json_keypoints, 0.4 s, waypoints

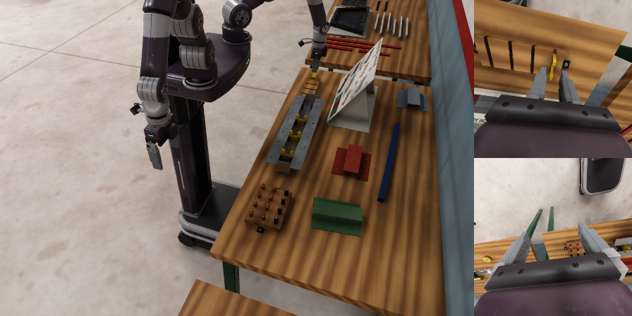R 113 -543 1169, 0 -1 -100, 0 100 -1, 94. L 373 500 965, 0 0 -100, 0 100 0, 27. Base. Camera 601 -1171 1855, -28 68 -68, 93 36 -2
{"right": {"points": [112.8, -542.2, 1288.5, 113.1, -600.1, 1169.0, 113.1, -486.1, 1168.1]}, "left": {"points": [373.3, 500.3, 1085.2, 372.7, 524.2, 965.2, 372.9, 476.7, 965.2]}, "base": [0.0, 0.0, 0.000]}

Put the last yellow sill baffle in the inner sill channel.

{"right": {"points": [113.3, -541.9, 1288.7, 113.6, -599.7, 1169.1, 113.6, -485.7, 1168.3]}, "left": {"points": [373.5, 499.8, 1036.5, 372.9, 520.6, 916.6, 373.1, 479.2, 916.5]}, "base": [0.0, 0.1, 0.000]}
